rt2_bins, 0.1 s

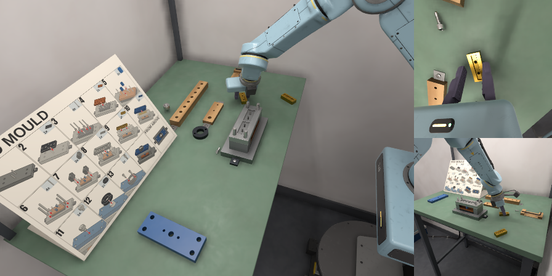R 645 -152 23, 17 -30 -94, -87 -49 0, 31. Camera 440 576 570, 33 -62 -71, -91 -41 -6

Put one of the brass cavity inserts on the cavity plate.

0 128 128 128 128 128 128 255
